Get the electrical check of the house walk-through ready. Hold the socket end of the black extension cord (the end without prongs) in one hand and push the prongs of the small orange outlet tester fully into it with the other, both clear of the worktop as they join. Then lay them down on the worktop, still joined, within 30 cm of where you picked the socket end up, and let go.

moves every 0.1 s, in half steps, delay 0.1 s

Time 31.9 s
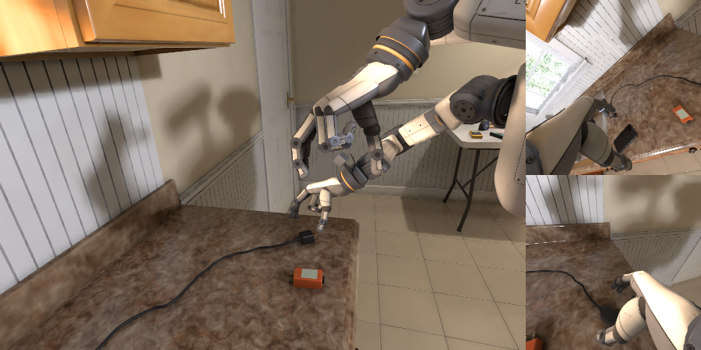C522 R521603420457584467437498577079t515500624i524593625m506593625r490540566l478539559e599566472 L524537349496598483599502488087t515504625i524403625m506402625r490460566l479461560e599507310

R496500501506464496500 L501530517494522500500
R497500501504464495500 L501530515496522501500
R497498501504464495500 L501530515495524503500
R496498501506464496500e503462516 L502530513494522504500
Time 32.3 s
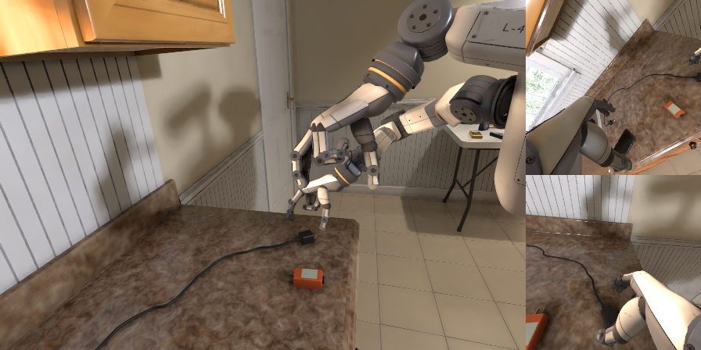C522 R521603420470587460418498557079t515500624i524593625m506593625r490540566l478539559e601557478 L525544353493598479596501471087t515504625i524403625m506402625r490460566l479461560e598511309

R496498501506462496500 L500530515494522504500
R496500501505464497500e504482508 L500530515494522504500
R496500501506464500500e506500502 L501530515495524503500
R498498499506464500500e504504499 L502530513495524503500
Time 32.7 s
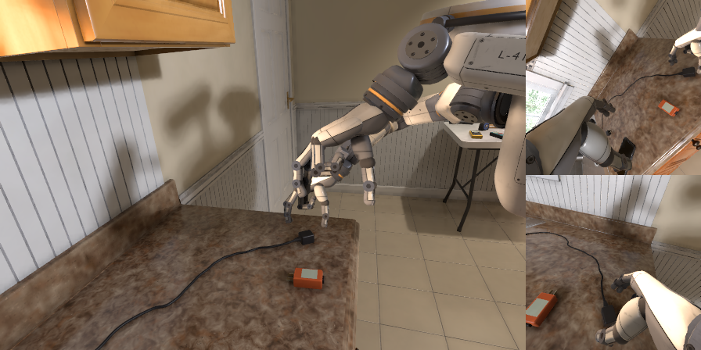C522 R521602420486589457404499529079t515500624i524593625m506593625r490540566l478539559e602551480 L524552356485596476588502453087t515504625i524403625m506402625r490460566l479461560e598516307

R498498499508464501500e501504498 L501530515496522505500
R496500499508464502500e497504497 L501532515496522505500
R498500499508464502500e492496499 L502532513494522504500
R498500499508462502500e488496498 L502530513494522504500
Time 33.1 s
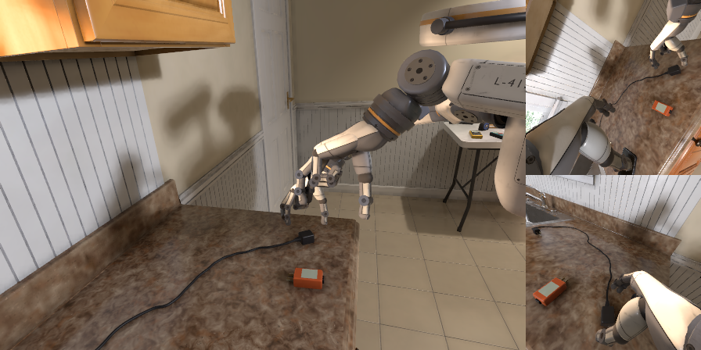C522 R521602420496591458400498505079t515500624i524593625m506593625r490540566l478539559e601551480 L524557359479595476580503440087t515504625i524403625m506402625r490460566l479461560e598519305

R498500499508462502500 L501530515494524504500
R499498497508464502500 L500530515494524504500
R499500497508464501500 L500530515495522503500
R497500497508464502500 L502530513495522503500
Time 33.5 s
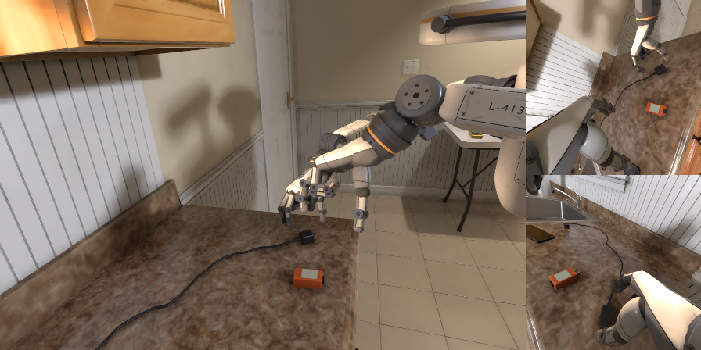C522 R521602420507593465403497474079t515500624i524593625m506593625r490540566l478539559e596547480 L524565363471593476567502425087t515504625i524403625m506402625r490460566l479461560e597525305

R499500497508462502500 L502530513496522505500e501510496
R499500497506462502500 L502530513496522505500e501516496
R499498497506464502500 L502530513496522505500e497518501
R499498497508464502500 L501530515496522505500
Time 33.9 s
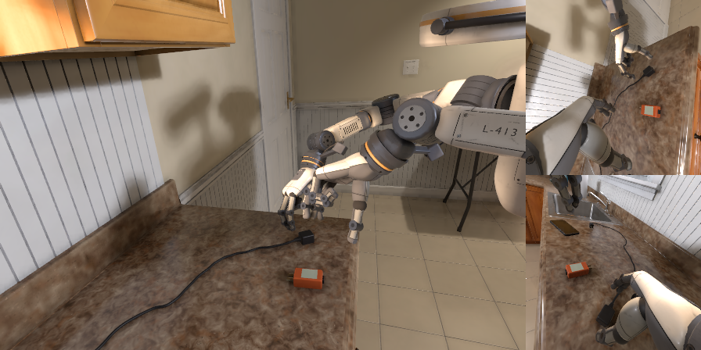C522 R520602420514595472414498449079t515500624i524593625m506593625r490540566l478539559e590544478 L524571366464591478553501415087t515504625i524403625m506402625r490460566l479461560e597528304

R499500497508462502500 L502530513498524506500
R499500497505462504500 L500532513500524506500
R501500498503464505500e459440483 L501532511500522506500
R501498498502464507500 L502530513498522508500
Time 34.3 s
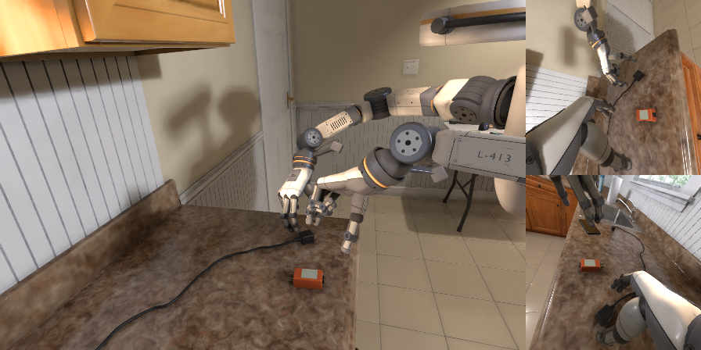C522 R520602420519596480429499429079t515500624i524593625m506593625r490540566l478539559e584538476 L524577369457589483539502408087t515504625i524403625m506402625r490460566l479461560e597532304

R499500497504464508500 L502530513498522508500
R499500497502462507500 L501530515500522506500
R499500496502462507500 L500530513500522506500
R501498496502464507500 L500530513500522506500
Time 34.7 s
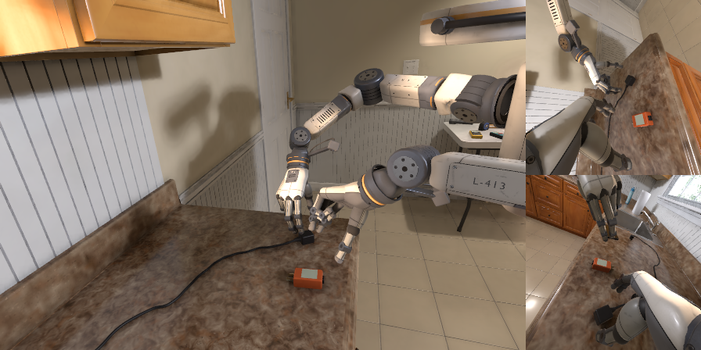C522 R520602420519598488454498411079t515500624i524593625m506593625r490540566l478539559e573525469 L524585372450586491522502402087t515504625i524403625m506402625r490460566l479461560e598539305

R501498496502464507500 L502530513500524506500
R501500498502464507500 L500530513499524508500
R501500498502464507500 L500530513499522508500
R501500498502462507500 L500532513498522506500
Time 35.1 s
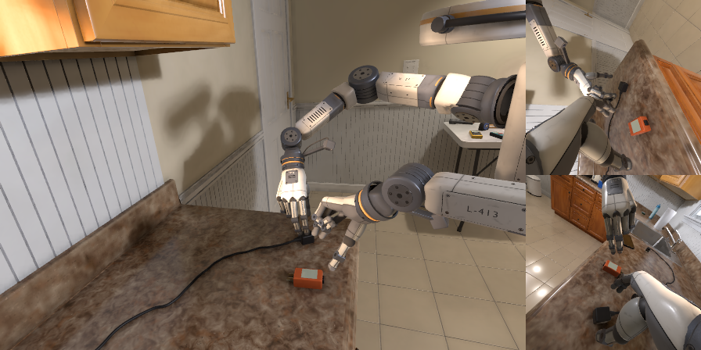C522 R520602419516599494477498403079t515500624i524593625m506593625r490540566l478539559e569523466 L524590375445584499506502400087t515504625i524403625m506402625r490460566l479461560e598544306

R500500500502464507500 L500530513498524506500
R500500500502464507500 L500530513499524508500
R501498498502466507500 L501530511499522508500
R501500498503470505500 L501524509498518506500
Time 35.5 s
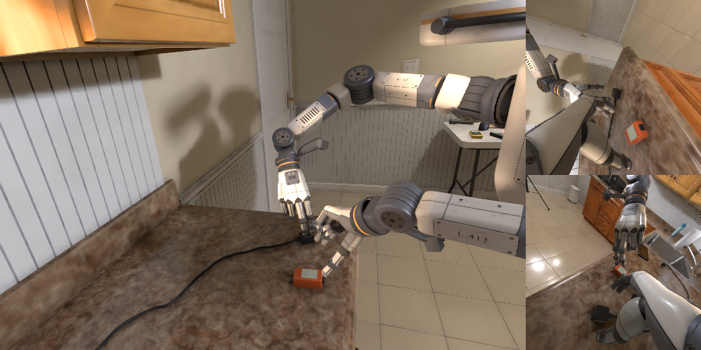C522 R520602419512599499505499400079t515500624i524593625m506593625r490540566l478539559e565523461 L524597378442581508489502401087t515504625i524403625m506402625r490460566l479461560e598551309

R500500500501478504500 L499518508499514504500
R500500500499488502500 L501512504499508502500
R500500500500494500500 L499504502499504502500
hold
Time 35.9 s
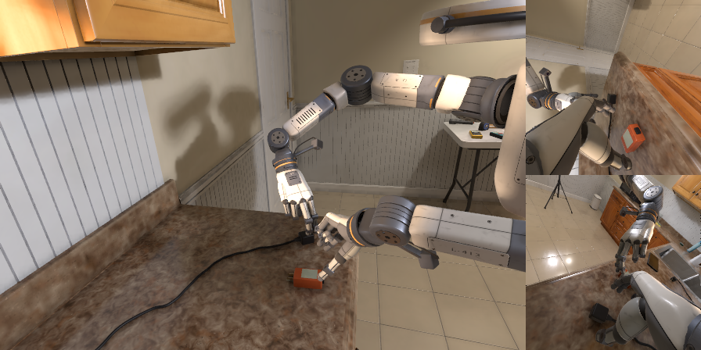C522 R520601419509600501522499402079t515500624i524593625m506593625r490540566l478539559e562523458 L524601380440579514478500402087t515504625i524403625m506402625r490460566l479461560e599555312

hold
hold
hold
R500498500e503502503 Le497498497
Re505506504 Le497502495
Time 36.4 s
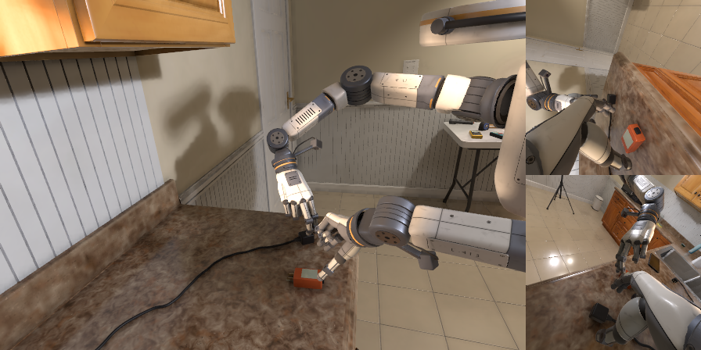C522 R520601419509600502523500403079t515500624i524593625m506593625r490540566l478539559e562523457 L524601380440579514477500403087t515504625i524403625m506402625r490460566l479461560e598554312

Re506510506 L500498500e497506495
Re508514507 Le498510493
Re508518507 Le496512492
Re510522509 Le496514492
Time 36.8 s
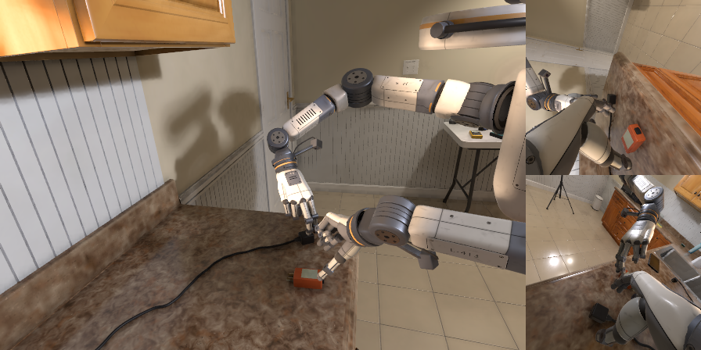C522 R520601419509600502523500403079t515500624i524593625m506593625r490540566l478539559e563526459 L524601380440579514477500403087t515504625i524403625m506402625r490460566l479461560e598557311

Re510524509 Le496516492
R500498500e510526507 Le496518492
Re510528507 Le496520494
Re510530507 Le497518495
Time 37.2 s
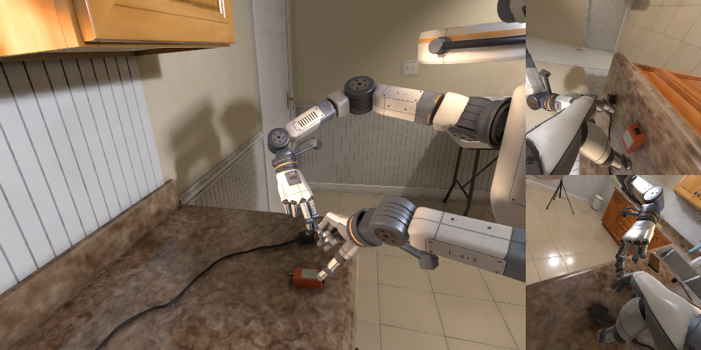C522 R520601419509600501522500403079t515500624i524593625m506593625r490540566l478539559e565532460 L524601380440579514478500403087t515504625i524403625m506402625r490460566l479461560e597561309

Re508528507 Le497518497
R500500500e507524504 Le497516497
Re506524502 Le497516497
Re506528502 L498500499e497518497
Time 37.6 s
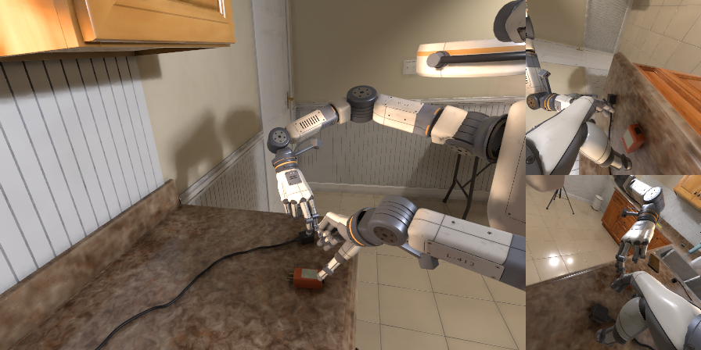C522 R520601419509600502523500403079t515500624i524593625m506593625r490540566l478539559e567538461 L524601380440579514478500403087t515504625i524403625m506402625r490460566l479461560e596564308

Re506526502 Le498518499
R500502500e504520501 L500500500e498512499
R500502500e504514501 Le498510499
Re502510501 Le500508500
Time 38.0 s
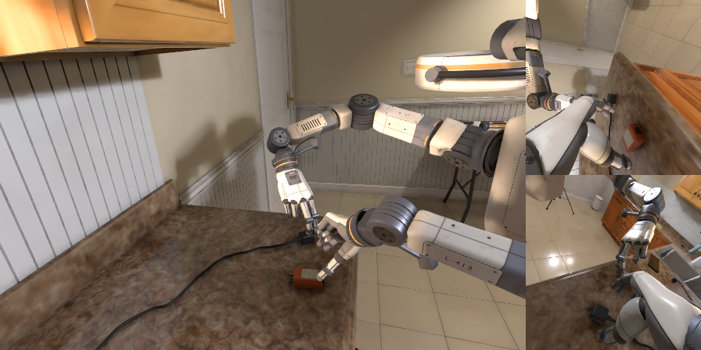C522 R520601419509600501522499403079t515500624i524593625m506593625r490540566l478539559e568543462 L524601380440579514478500403087t515504625i524403625m506402625r490460566l479461560e596567308

Re502506501 L500502500e500504500
hold
hold
hold
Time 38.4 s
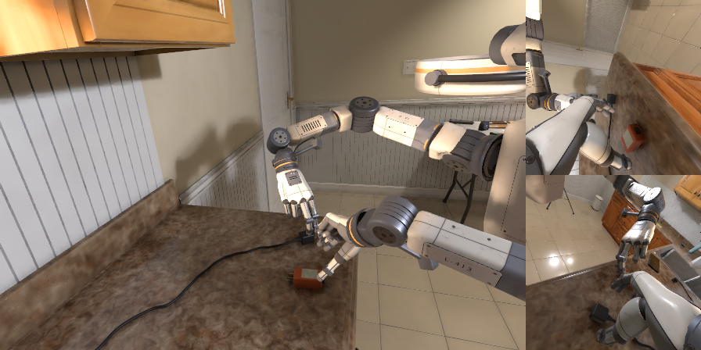C522 R520601419509600502522500403079t515500624i524593625m506593625r490540566l478539559e568543462 L524601380440579514478500403087t515504625i524403625m506402625r490460566l479461560e596568308

R500504500502498501500t500512500i500489500m500489500 L498504499t500490500i500511500m500511500
R499508502t500513500i500488500m500488500 L496508499t500489500i500512500m500512500
R499520502500494500500t500504500i500501500m500497500 L492518499t500490500i500510500m500510500
R499532502500490500500t500508500i500497500m500496500r500500499l501500500 L486528498t500498500
R499536502500492500500t500503500i500496500r499500500 L485534500t500497500e496512511
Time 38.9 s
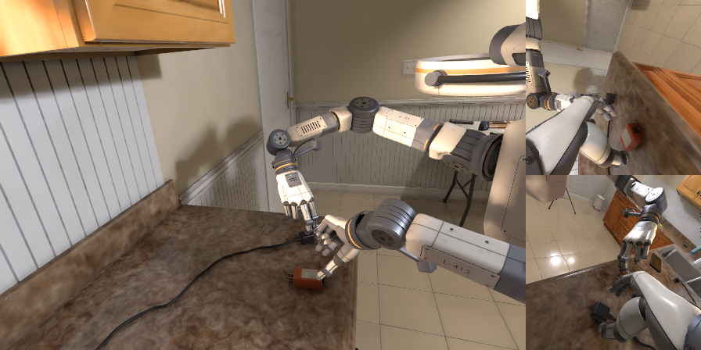C522 R520603420509600502525500403059t515510624i524584626m506584625r490540566l478539559e567544461 L523603380440579514478500403065t515494625i524414625m506414625r490460566l479461560e596569309

R499536502499496502500t500509500m500495500r500500499 L487534500t500492500i499505500m500504500r500500499l500500499e494502511
R501532503t499500500m500498500r500500501 L489532503t500498500i500501500m501501500r500499500l499500500
R502528501 L491526501t500490499i499505500m500506499r500500499l500500499
R502518501t500497500 L496518501t500503500i500498500m500499500r500500501l500500501
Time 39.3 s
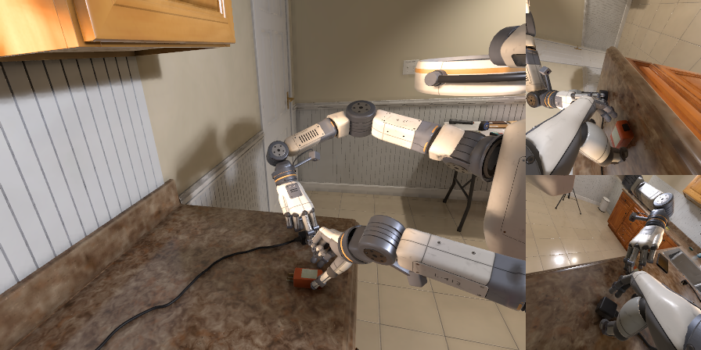C522 R520612420508600503529500404050t515515624i524581626m506580625r490540566l479539559e566547460 L520611380440579514477500403056t515488625i524418626m506417625r490460566l478461559e595572312

R500508500 L496508501m500498500
hold
hold
hold
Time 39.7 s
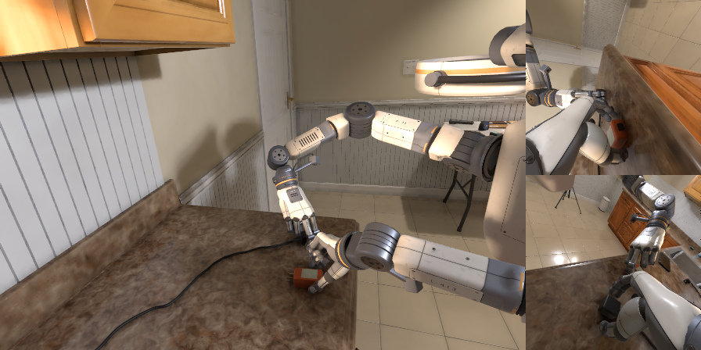C522 R520613420508600503529500404052t515513624i524580626m506580625r490540567l479539559e565547460 L520613380440579514477500403060t515491625i524416626m506416625r490460566l478461560e595572313

hold
Rt500505500i500495500m500495500 Lt500496500i500505500m500505500
hold
Rt500505500i500495500m500495500 Li500505500m500505500
Rt500504500i500494500m500495500 Lt500496500i500505500m500505500
Rt500504500i500494500m500495500 Li500505500m500505500
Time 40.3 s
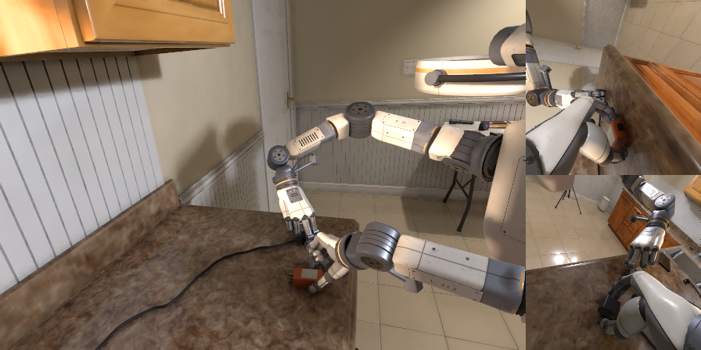C522 R520613420508600503529500404043t515518624i524576626m506575625r490540567l479539559e565547460 L520613380440579514478500403052t515487625i524421626m506421625r490460566l478461560e595572313

Rt500504500i500494500m500495500 Lt500496500i500505500m500505500
Rt500504500i500494500m500495500 Lt500496500i500506500m500505500
Rt500504500i500494500m500495500 Lt500495500i500506500m500505500
Rt500505500i500494500m500495500 Lt500495500i500506500m500505500
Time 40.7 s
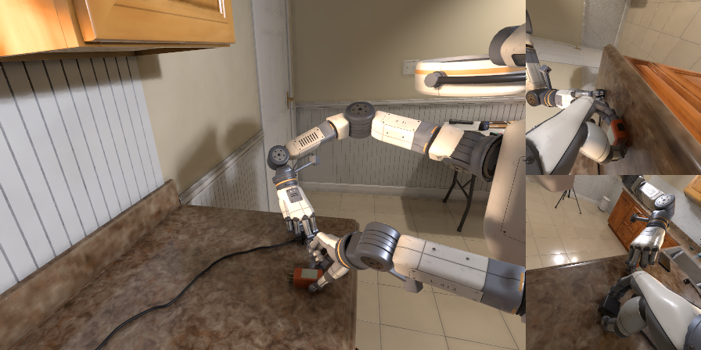C522 R520613420508600503529500404030t515523625i524567626m506568625r490540567l479539559e565547460 L519613380440579514478500403039t515482625i524429626m506428625r490460566l478461560e595572313

Rt499500500i500498500m500495500 Lt500494500i500506500m500505500
Rt500506499i499496499m500498499r500500499 Lt500498500i500502500m500501500
Rt501518495i499491497m500494497r500500497l500500498 Lt501487497i499506498m500504498r500500498l501500498
Rt503529491i498486496m500489495 Lt502475493i499511496m500509496r500500497l501500497
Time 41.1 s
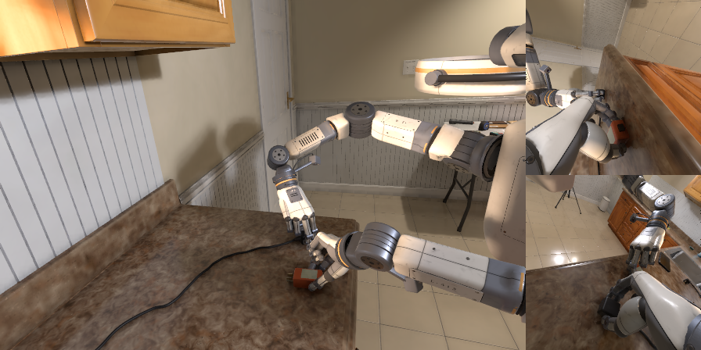C522 R520613420508600503529500404026t515524625i524564626m506565625r490540565l479539559e565547460 L520613380440579514478500403035t515481625i524431626m506431625r490460566l479461560e595572313

Rt503531489i498485494m499487494r500500497l500500497 Lt503468490i498516495m499514495r500500497
Ri498483494m499486494r500500497 Lr500500497l501500497
R500498500r500500497l501501498 L500498500i498517495r500500497
R501488498r500500497l501501498 L502490501r500500497l500500498
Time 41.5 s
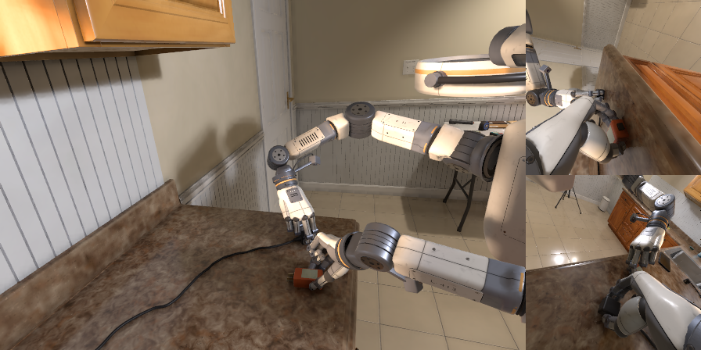C522 R520613420508600503529500404024t515525624i525564625m506565625r490540562l479540556e565547460 L519613380440579514478500403032t516478624i524431625m506431625r490460562l479461556e595572313

R499474496t504530489r500500497l501501498 L502476501t502470490r500500497l500500498
R494466486500504500500 L509464505500498500500
R486462466501512498500r500501497l500500498 L521458513500494500500m500514494r500499497l500499498
R476464444501518498500 L538458521498486499500
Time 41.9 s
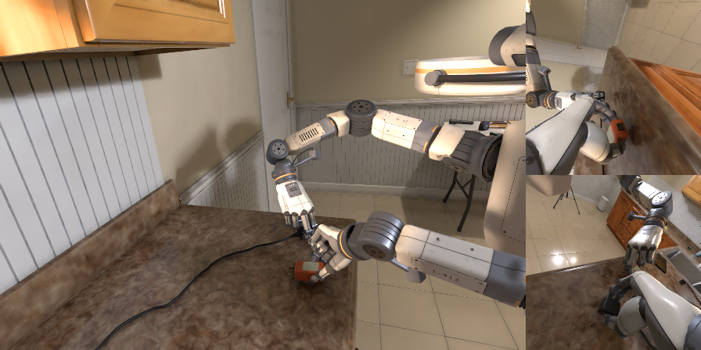C522 R519608418508600503526500404024t515525624i525564625m506565625r490540559l479541553e566545460 L521607381440579513479500402032t515478624i524431625m506431625r490460559l479461554e595570312

R468472423500524500500 L552462527498480499500e507440471
R464480411499528502500r499501499l500501499 L555470532500480500500r499499498l500499498e509438480
R464482411499528502500 L544480527503484499500e504452493
R467484420500524500500e478494457 L524488516503490499500e504470499
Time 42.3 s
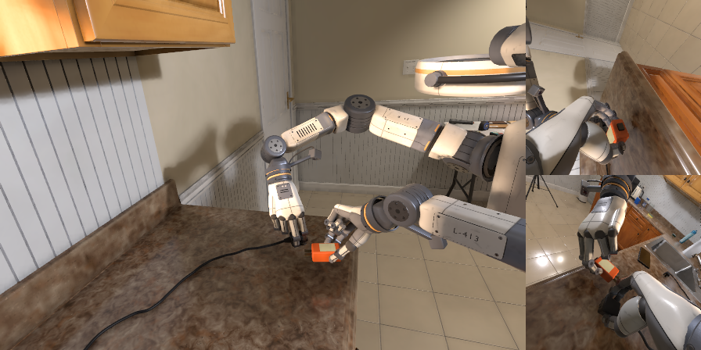C522 R511602398509600501506501400024t515526624i525564625m506565625r490541557l478541552e560540449 L532599387438579504493500400032t515479624i524432625m506432625r490459556l478459551e596556307

R472488436498520499500r500502499e484498465 L506494506r500498499l500499500
R481492460497514501500 L497498503
R491496482 L495500503
R498498493 L496500501
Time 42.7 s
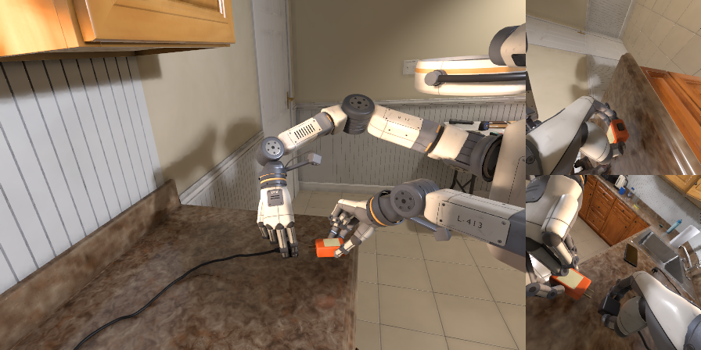C522 R507600389509600500495500400024t515526624i525564625m506565625r490543556l478542551e557539443 L533598388438579503495500400032t515479624i524432625m506432625r490457556l478458551e596555307

hold
hold
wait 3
L497500501500498500500
L493500502500496500500
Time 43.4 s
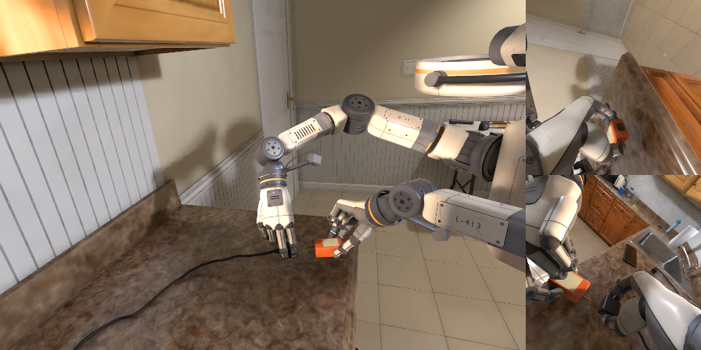C522 R506600388508600500495500400024t515526624i525564625m506565625r490543556l478542551e557539443 L532598388439579503495500400032t515479624i524432625m506432625r490457556l478458551e596555308

Rt505530489i496483494 L484500503499494502500
L480500504499494502500
L478500503500494500500
L479500501
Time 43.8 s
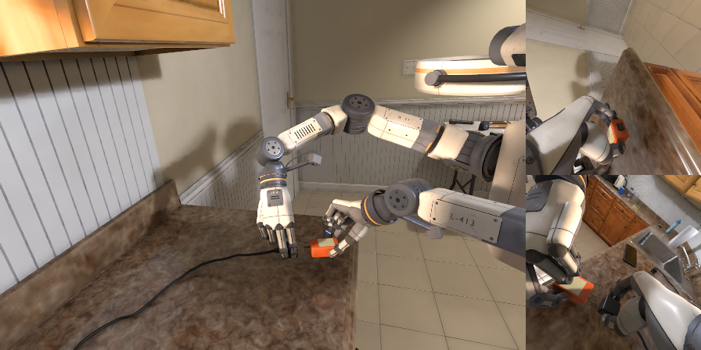C522 R506600389508600500495500400024t517525624i523564626m506564625r490543556l478542551e557539443 L529598389438578501499500400032t515479624i524432625m506432625r490457556l478458551e595555311

L479500500
L479500500
L481500500499500502500
L483500501
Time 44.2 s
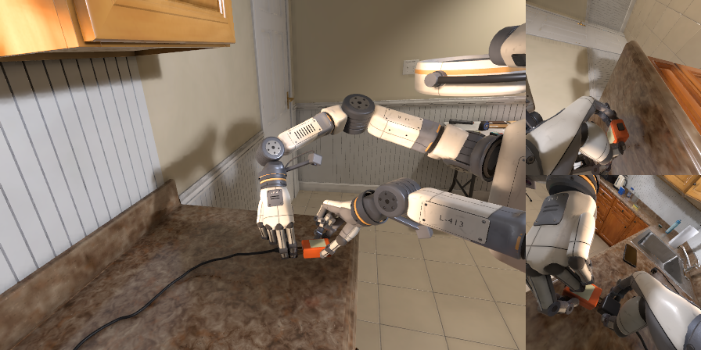C522 R506600389508600500495500400024t517525624i523564626m506564625r490543556l478542551e557539443 L524599389438579500500500400032t515479624i524432625m506432625r490457556l478458551e594557313

L485500500
L490500499
hold
hold
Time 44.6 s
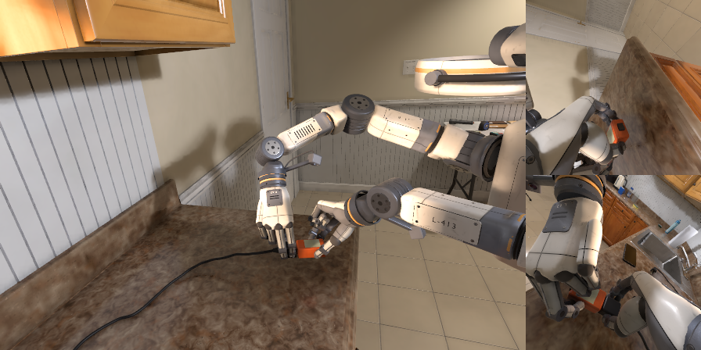C522 R506600389508600500495500400024t515525624i523564626m506565625r490543556l478542551e557539443 L522599389438578500500500400032t516479624i524432625m506432625r490457556l478458551e593557314

R504500499501502498500t505536486i498480493m500484494 L492500499t503464487i497520494m499517494
Rt507549473i497473488m499477488 L488500498497502501500t505450476i496527490m499524489
R504500499501502498500t509551471i496472487m499475487 L484498497t505448474i496529489m499525488
R504500499501502498500t510552470i497470486m498473486 L482498496497502501500t505448473i497531488m499526488
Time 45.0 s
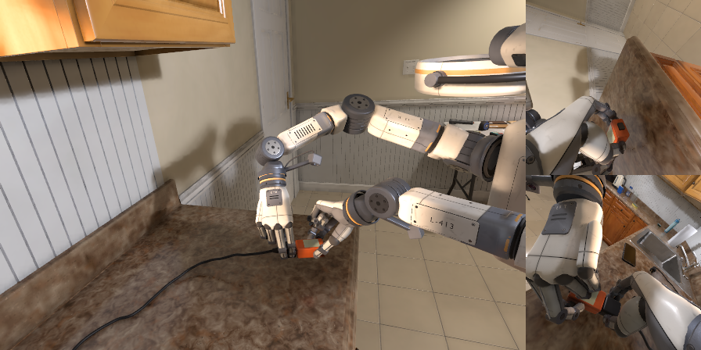C522 R506600389508600500494500400023t512526624i521564625m507565625r490543556l478542551e557539443 L521599389438578500498499400031t517478624i523432625m507432625r490457556l478458551e593558316

Rt512552470 L482500496497502501500
R508502501501502498500 L482500498497502501500
R511502499 L478500495497500501500
L477500493497500503500t501447472
